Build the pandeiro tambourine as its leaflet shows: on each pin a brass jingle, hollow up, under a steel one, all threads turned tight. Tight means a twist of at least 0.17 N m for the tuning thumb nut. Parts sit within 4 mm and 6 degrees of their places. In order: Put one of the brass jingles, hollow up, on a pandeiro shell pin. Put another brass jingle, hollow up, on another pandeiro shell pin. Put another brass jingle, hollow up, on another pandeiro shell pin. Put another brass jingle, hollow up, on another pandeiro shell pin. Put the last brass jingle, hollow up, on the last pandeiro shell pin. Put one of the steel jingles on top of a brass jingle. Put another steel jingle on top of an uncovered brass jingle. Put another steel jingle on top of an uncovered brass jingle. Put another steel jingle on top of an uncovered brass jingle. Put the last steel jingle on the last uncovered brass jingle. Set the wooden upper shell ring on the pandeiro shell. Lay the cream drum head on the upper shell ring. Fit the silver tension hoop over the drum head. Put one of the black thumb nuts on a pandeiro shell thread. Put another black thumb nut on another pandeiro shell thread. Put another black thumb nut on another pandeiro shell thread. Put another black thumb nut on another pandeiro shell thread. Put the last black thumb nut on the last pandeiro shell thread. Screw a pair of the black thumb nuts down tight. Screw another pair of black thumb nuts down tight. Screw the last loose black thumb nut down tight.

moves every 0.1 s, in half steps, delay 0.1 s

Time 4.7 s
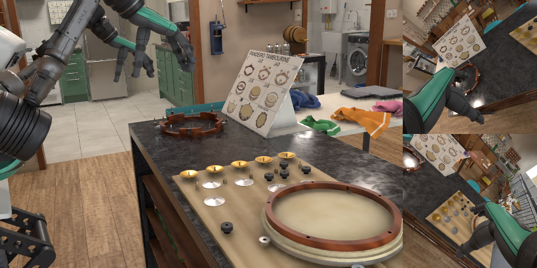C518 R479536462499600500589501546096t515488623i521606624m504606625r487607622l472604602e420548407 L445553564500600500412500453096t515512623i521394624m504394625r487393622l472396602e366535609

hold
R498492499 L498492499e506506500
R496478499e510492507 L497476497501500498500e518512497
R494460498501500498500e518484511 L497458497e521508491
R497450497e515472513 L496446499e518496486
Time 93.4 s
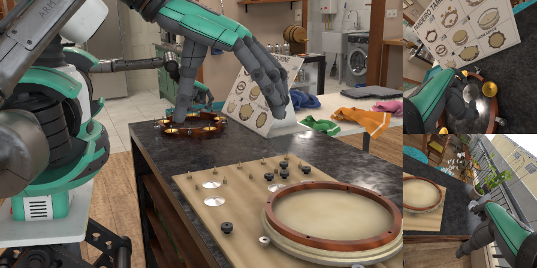C518 R508536362504600499599496489096t515488623i521606624m504606625r487607622l472604602e435542319 L494596607500600500425500434027t517482608i517425608m506455563r489458556l478458551e393547571

L475498620503462499500
L475500620503462499500
L474500618502464501500
L476502610502466501500
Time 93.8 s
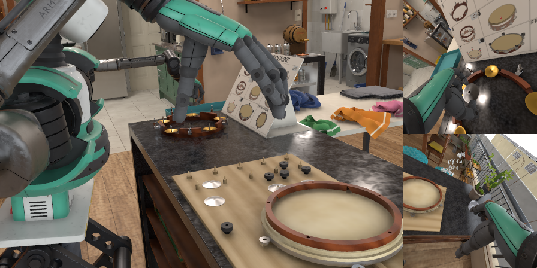C518 R508536362504600499599495489096t515488623i521606624m504606625r487607622l472604602e435542319 L488596633500600499446500416027t517482608i517425608m506455563r489458556l478458551e398547572

L479506600503468499500
L486508578503474499500
L490506553503482499500
L498502526
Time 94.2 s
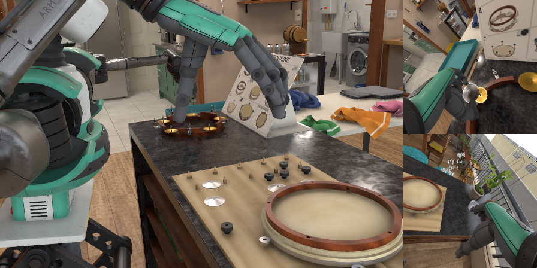C518 R508536362504600499599496489096t515488623i521606624m504606625r487607622l472604602e435542319 L483597652500600499465499406027t517482608i517425608m506455563r489458556l478458551e409547574

L501500507502498501500
hold
hold
hold
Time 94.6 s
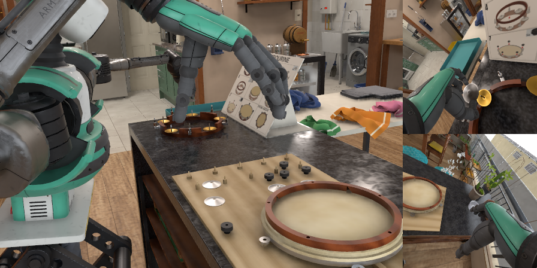C518 R508536362504600499599496489096t515488623i521606624m504606625r487607622l472604602e435542319 L483597654500600500467500406027t517482608i517425608m506455563r489458556l478458551e412547574

hold
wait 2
Lt498489496r500499500
hold
hold
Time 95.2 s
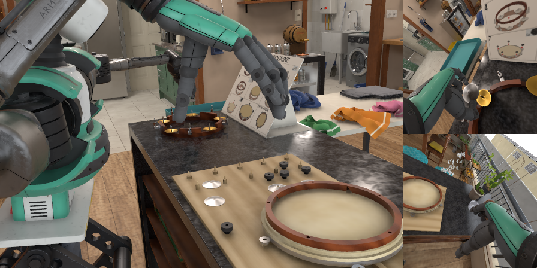C518 R508536362504600499599496489096t515488623i521606624m504606625r487607622l472604602e435542319 L483597654500600500467500406027t516482608i517425608m506455563r490457556l478458551e412547574

L504520493
L508540489
L507546490
L504540493
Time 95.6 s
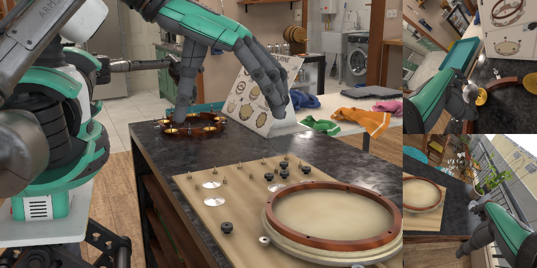C518 R508536362504600499599496489096t515488623i521606624m504606625r487607622l472604602e435542319 L484603653500600500467500406027t515482608i517425608m506455563r490457556l478458551e412548574

L502532496
L501522498
L500520500
L500520500
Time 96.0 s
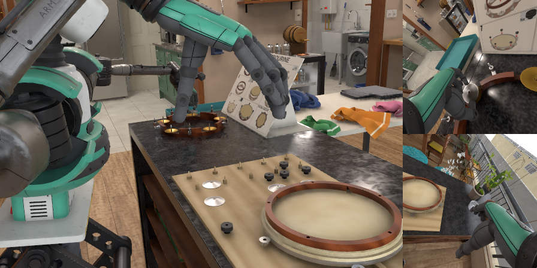C518 R508536362504600499599496489096t515488623i521606624m504606625r487607622l472604602e435542319 L484609652500600500467500406027t515482608i517425608m506455563r490457556l478458551e412549574

L500514500
hold
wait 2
Lt500494498i501507498
Lt500499500i500501500
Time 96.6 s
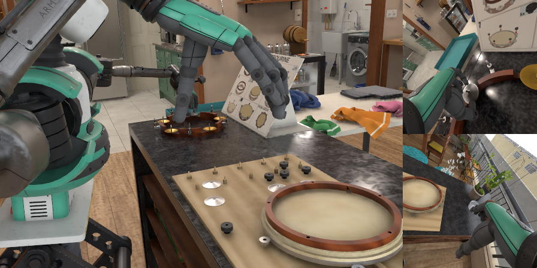C518 R508536362504600499599496489096t515488623i521606624m504606625r487607622l472604602e435542319 L484612652500600500467500406027t515482608i517425608m506455563r490457556l478458551e413549574

Lt500501500i500499500
Lt499502501i500498500
Lt499503501i499497500
Lt500502500i499497500m500501505r500502503l501501504
